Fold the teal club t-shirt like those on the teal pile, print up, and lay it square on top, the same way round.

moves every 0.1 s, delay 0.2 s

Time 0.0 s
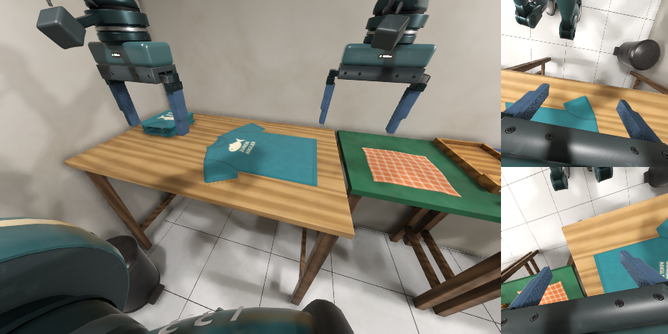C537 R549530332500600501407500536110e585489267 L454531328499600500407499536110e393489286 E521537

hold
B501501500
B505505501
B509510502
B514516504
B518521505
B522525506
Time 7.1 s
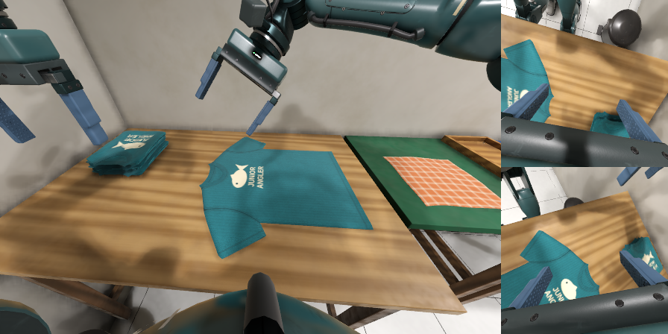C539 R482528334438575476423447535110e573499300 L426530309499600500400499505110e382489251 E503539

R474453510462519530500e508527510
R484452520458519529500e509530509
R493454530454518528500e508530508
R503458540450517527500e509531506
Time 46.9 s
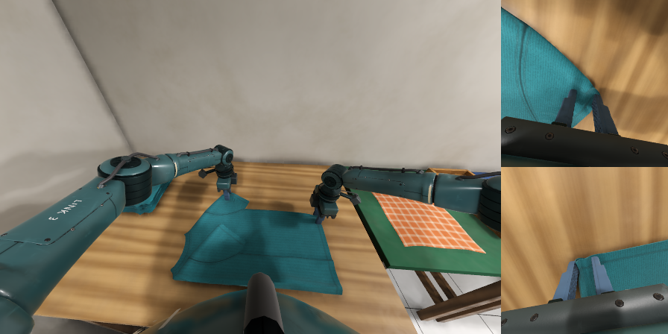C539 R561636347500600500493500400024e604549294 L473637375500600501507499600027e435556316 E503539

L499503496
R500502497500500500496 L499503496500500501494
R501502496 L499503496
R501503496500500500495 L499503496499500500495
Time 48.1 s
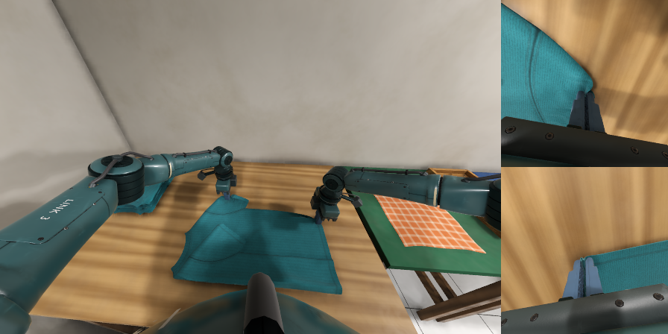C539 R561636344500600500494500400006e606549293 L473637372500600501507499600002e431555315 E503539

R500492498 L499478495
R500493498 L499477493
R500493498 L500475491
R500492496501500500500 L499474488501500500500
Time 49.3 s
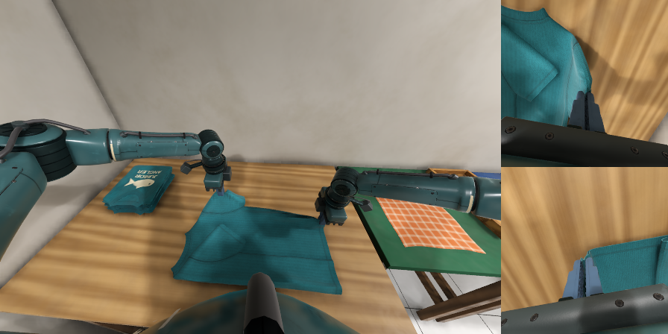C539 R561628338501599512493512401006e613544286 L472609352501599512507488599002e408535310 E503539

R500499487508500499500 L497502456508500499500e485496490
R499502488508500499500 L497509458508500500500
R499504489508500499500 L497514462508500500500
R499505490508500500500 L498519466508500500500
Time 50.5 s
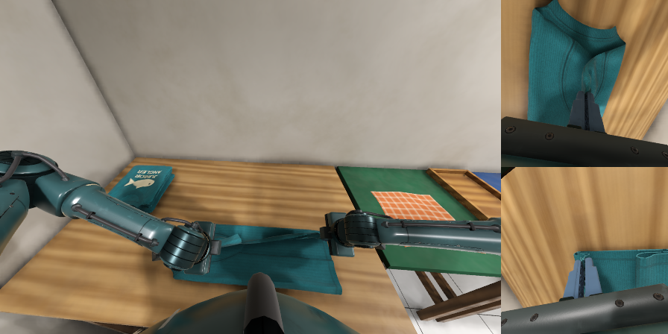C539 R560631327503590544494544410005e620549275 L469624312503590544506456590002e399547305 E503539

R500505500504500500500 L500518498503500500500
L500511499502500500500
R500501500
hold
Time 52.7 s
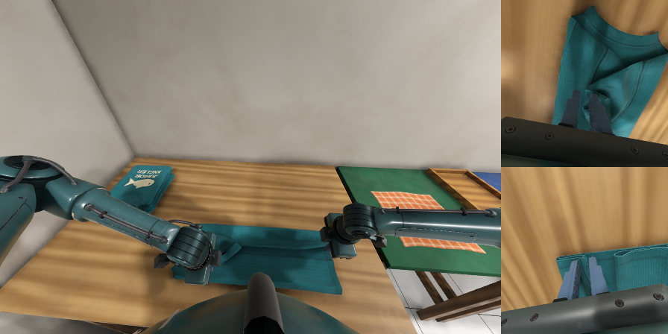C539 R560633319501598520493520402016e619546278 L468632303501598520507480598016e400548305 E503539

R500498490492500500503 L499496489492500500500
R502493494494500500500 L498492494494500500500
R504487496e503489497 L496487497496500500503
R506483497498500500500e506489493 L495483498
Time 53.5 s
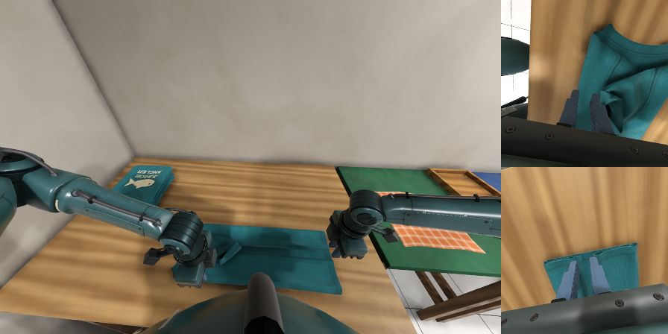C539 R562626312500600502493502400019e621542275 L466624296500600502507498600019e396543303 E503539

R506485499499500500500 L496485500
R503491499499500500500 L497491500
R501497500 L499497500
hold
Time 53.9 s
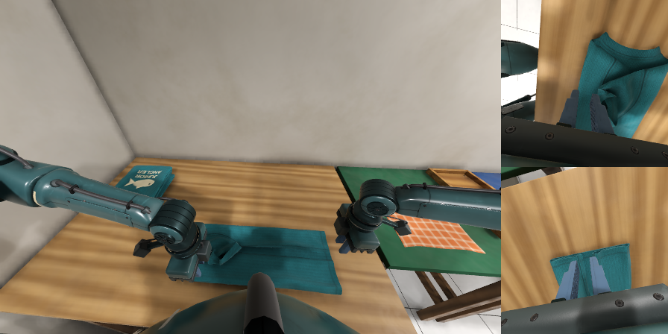C539 R564618312500600501493501400019e623539272 L464617296500600501507499600019e392538301 E503539

hold
R500500501500497500500 L503500508499492500500e504498504
R499500502500495500503 L507501516499484500500e507499506
R499500502500493500500 L509501521500480500500e508501507
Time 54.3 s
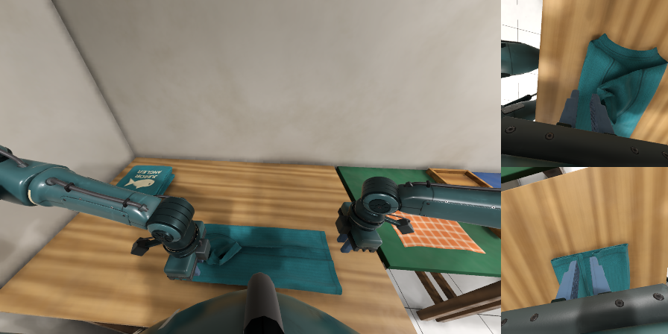C539 R565617312500600500493500400019e623538271 L463616296500600501507499600019e392538301 E503539

R500500502500493500500 L508502519500480500503e508502506
R499500502500492500500 L507502518500480500500
R499500503500492500500 L507502517500480500500
R499500503500491500500 L507503517500480500500
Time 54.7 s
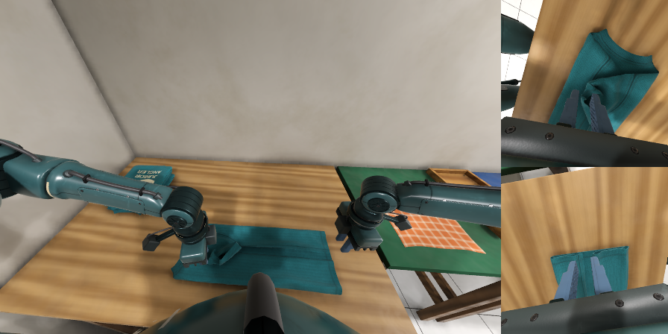C539 R564617313500600500502500400022e623538272 L466617304500600500481500598021e395538303 E503539

R500500503500490500500 L507503516500481500500
R499500504500489500500 L506504515500481500500
R499500504500489500503 L506504515501480500500
R499500504500488500500 L505505514501480500500
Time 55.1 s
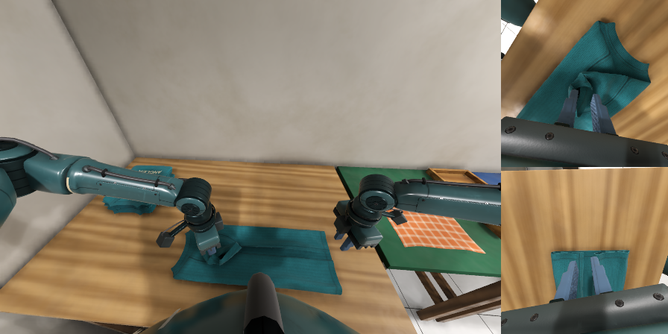C539 R564617314500600500515500401022e623538273 L469618311500600500454500589022e398539305 E503539

R499500504500486500500 L505505512500481500500
R499500505500485500500 L505505511500481500500e507503504
R499500505500485500500 L504505511500480500503e505503503
R498500505500485500500 L504505510500480500500e505502503
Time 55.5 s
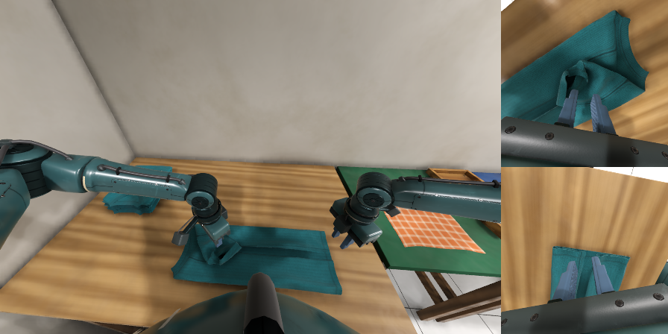C539 R564617316500600500533500406025e622538274 L472620317500600500430500572022e401542307 E503539

R498500505500484500503 L504506508500480499500
R499500505500484500500e498497505 L503506507500481500500
R499500505500483500503e497496504 L502506507500481500500
R498500506500483500500e497497505 L502507506501485500500
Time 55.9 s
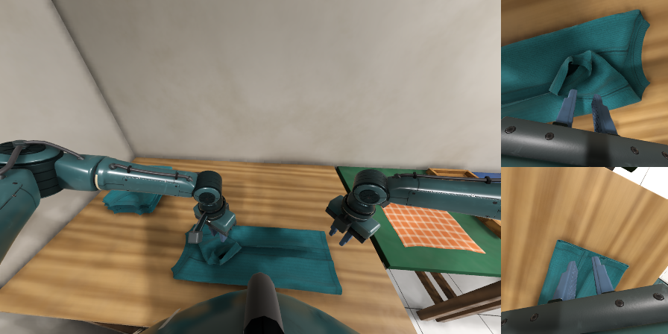C539 R563617318500600500553500416026e621538276 L473622321500600500413500549025e404543308 E503539

R498500506500483500500e498500504 L502508505500489500500
R499500506500483500500e497499504 L501509505500491500500
R499501505500484500500 L501510504500491500500
R498500505501484501500 L501512503500491500500
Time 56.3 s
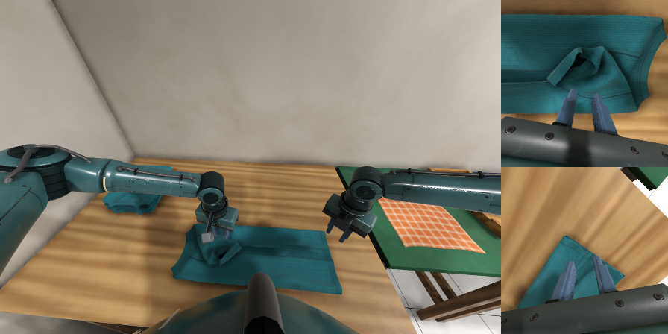C539 R562617320500600500573499432029e619537278 L474625323500600500404500527025e405545309 E503539

R498500505501485501503 L501512503500491500500
R499500505500486500500 L501514502500492500500
R499500504500486500500 L500513502500492500500
R499500504500487500500 L500508497
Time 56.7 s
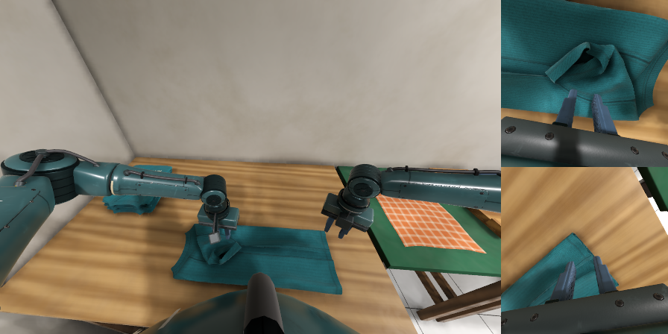C539 R562617322500600500587500450032e619536279 L475629325500600500401500514025e406548309 E503539

R499500504500488500500 L501503492
R499500504500489500500 L501500487501500500500
R499500503500490500503 L501500484
R499500503500491500500 L501500482
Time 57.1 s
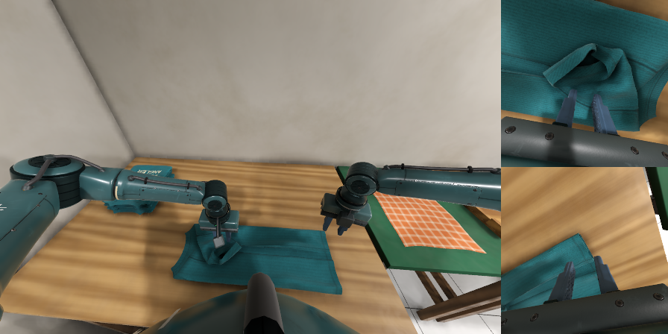C539 R561617324500600500595500468032e617537281 L475633324500600500400500507025e407551309 E503539

R499500503500491500500 L501500481
R499500502500492500500 L501500481e498499499
R499500502500493500500 L500500481e499500499
R500500503500493500500 L501501482e500500500
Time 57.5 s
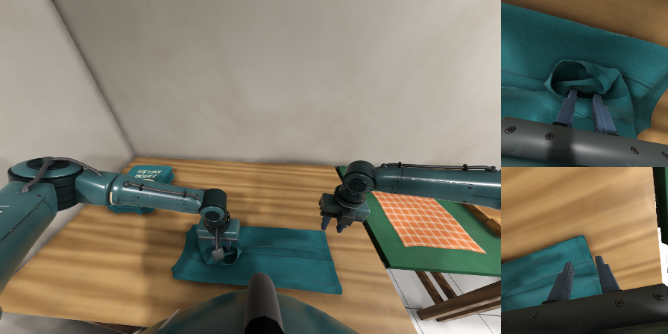C539 R561617325500600500598500482035e617537282 L475633316500600500400500507025e406552308 E503539

R500500502500494500500 L501501484
R500499501501496500500 L501500491
hold
R500500500500500500500 L499500500
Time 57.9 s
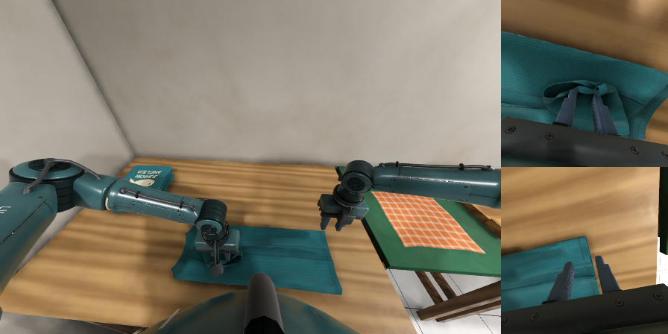C539 R561618326500600500600500492035e616537282 L476634309500600500400500507025e406552308 E503539

hold
hold
L500500499
L500500494
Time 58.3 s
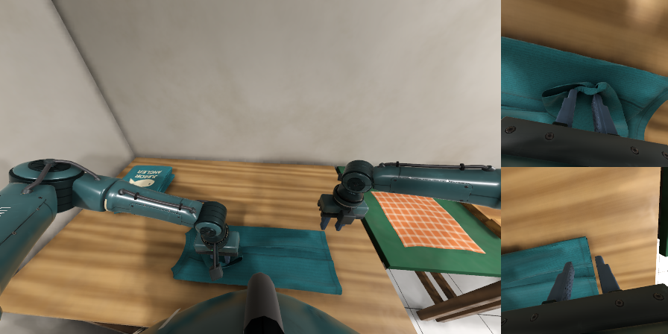C539 R561617326500600500600500493035e616537282 L476634308500600500400500507025e406552308 E503539

L499500487
L498500483
L499500483
L499499484
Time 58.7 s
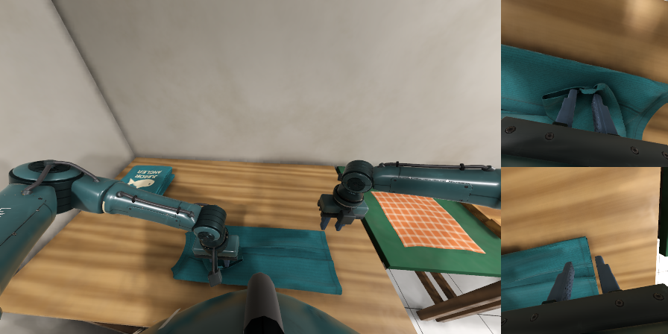C539 R561617326500600500600500493035e616537282 L475633304500600500400500507025e405553308 E503539

L499498485
L499497486
L500495487
L501492492
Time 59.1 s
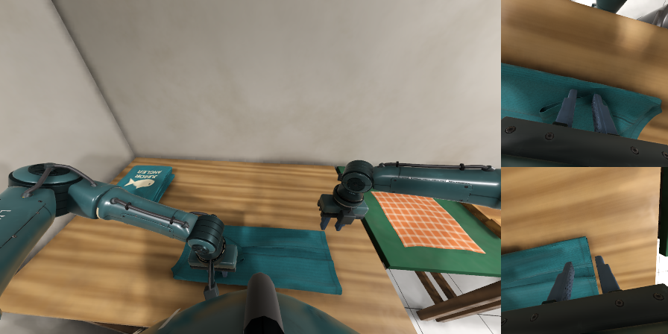C539 R561617326500600500600500493035e616537282 L475633298500600500400500507025e405554307 E503539

L502489497500500500503
L504486498
L507484498
L511483499e510491507
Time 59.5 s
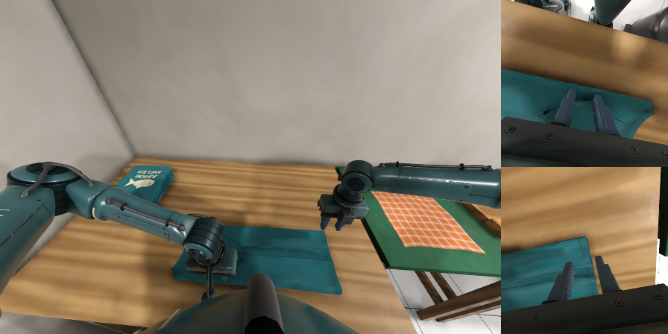C539 R561617326500600500600500493035e616537282 L475629295500600500400500507028e404553307 E503539

L515481498e514488510
L522480498
L529480499500500500504
L536480500
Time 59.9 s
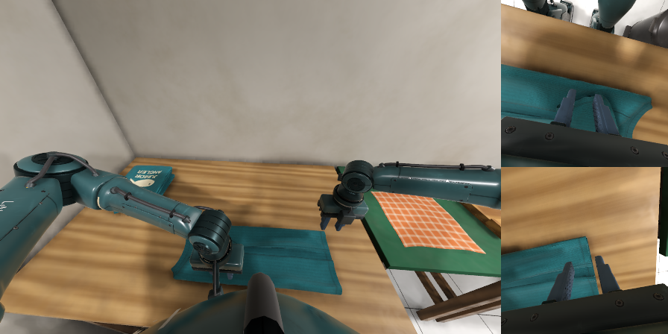C539 R561617326500600500600500493035e616537282 L481621294500600500400500507028e409550310 E503539

L543481501499500500503
L546483501
L547485501
L544488501
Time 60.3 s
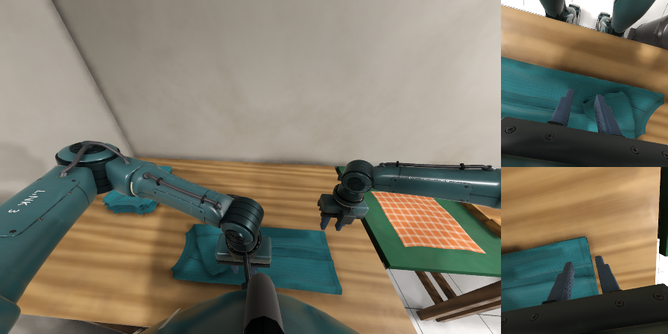C539 R561617326500600500600500493035e616537282 L494614294499600500400499507034e423547315 E503539

L541491502e540495502
L536493502
L530495502500500499503
L518497501
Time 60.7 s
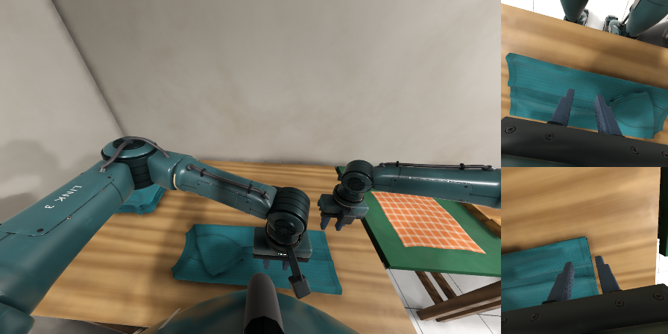C539 R561617326500600500600500493035e616537282 L515609295499600500400499507034e442546317 E503539

hold
hold
hold
hold
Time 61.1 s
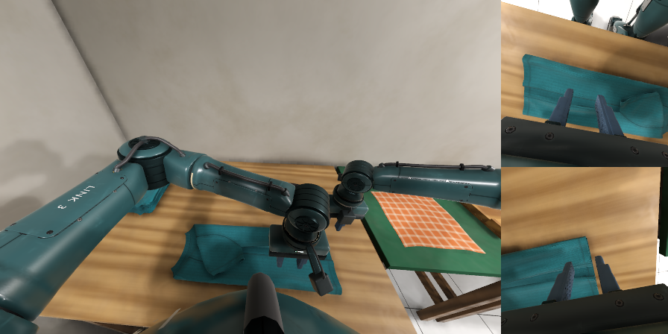C539 R561617326500600500600500493035e616537282 L521608295500600500400500507037e450546317 E503539

hold
R497500501 L498500500 B500499499
R491500503500499500500 L493500501500499500500 B500496495
R485500505500498500500 L487500502500498500500 B499493491
R481500507500497500500 L483500503500497500500 B499490487
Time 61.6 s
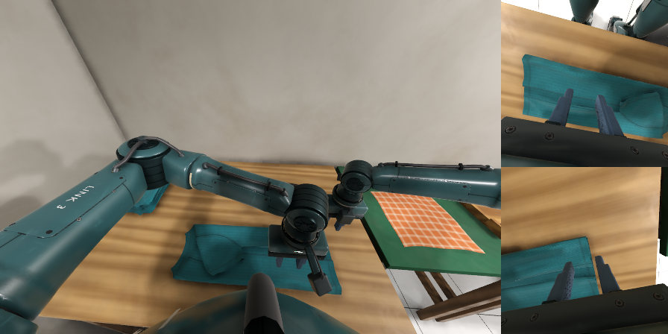C539 R560617327500600500600500493035e616537283 L520608295500600500400500507037e449546317 E503539

R479500507500497500500e485498516 L482500503501497500500 B499488485
R480500506500497500500e484497516 L483500503500497500500 B500488485
R483500505 L486500503500497500500 B500490488
R489500503500499500500 L491500501 B500494493
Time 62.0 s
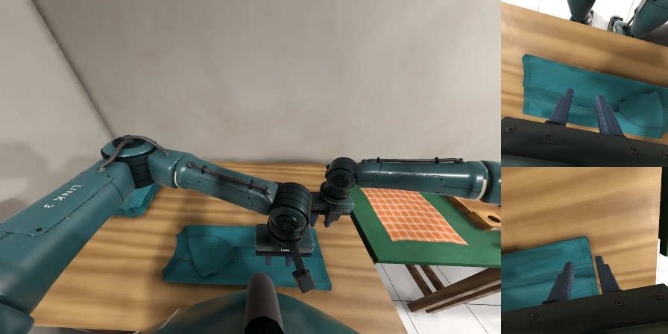C539 R552617329500600500600500497035e610537289 L513607296500600500400500503037e441545317 E503539

R496500501500499500500
R499500500 L499500500
hold
hold
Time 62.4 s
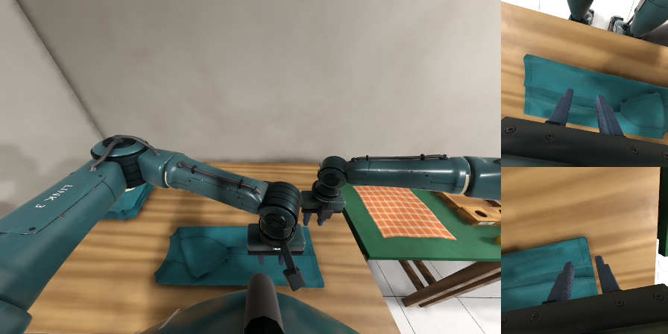C539 R548617330500600500600500499035e607537292 L510608297500600500400500501037e438545318 E503539

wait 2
R500499500
Re501502499 L500499500e500502500
Re501505499 Le499503501
hold
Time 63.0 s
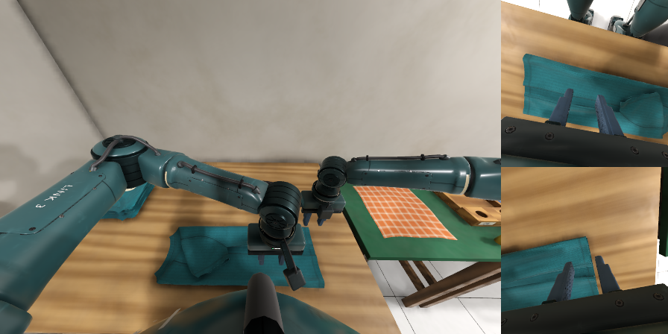C539 R548617330500600500600500499035e607537292 L510607297500600500400500501037e438545317 E503539

Re502507498 Le499506501
Re502509498 Le499508501
Re502512497 Le500511500
Re502511497 Le500509500
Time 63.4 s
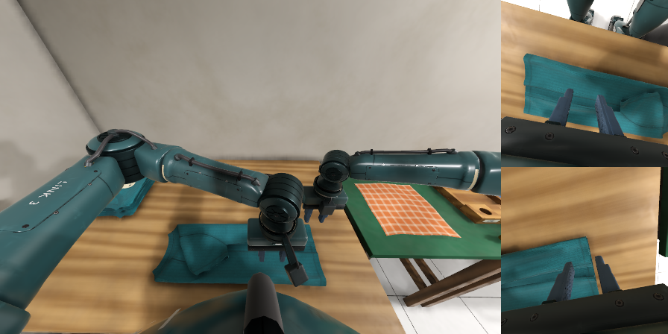C539 R548612330500600500600500499035e608533292 L510602297500600500400500501037e438541318 E503539

R500499500e502512497 Le500509500
Re502512497 Le500510500
Re501512497 L500499500e500510500
Re501512498 Le500510500
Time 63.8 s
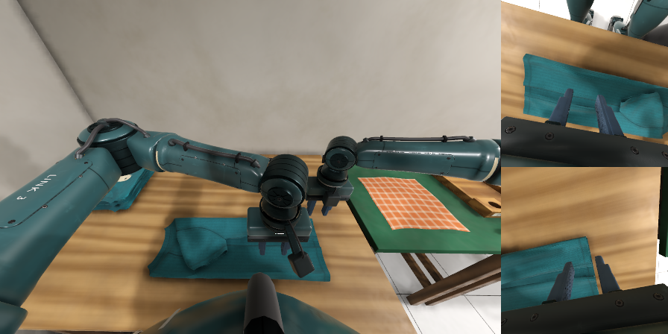C539 R548603330500600500600500499035e609529290 L510593297500600500400500501037e438537318 E503539

Re501511498 Le500509500
Re500510498 Le500508500
R500501500e500512498 L500501499e501510499
Re500513498 Le501510499
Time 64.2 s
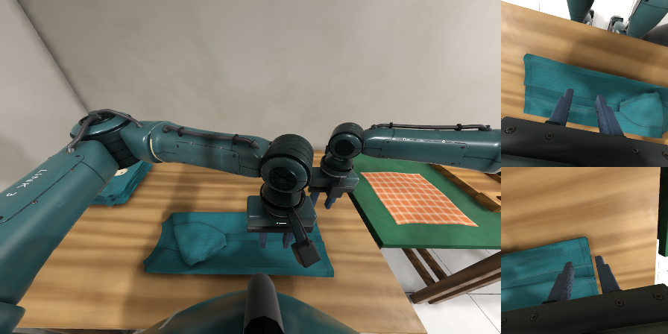C539 R548595330500600500600500499035e609526289 L510585297500600500400500501037e438533318 E503539

Re500511498 Le500508499
Re500509499 Le500506499
R500501500e500507499 L500501500e500506499
Re500505499 Le500504500
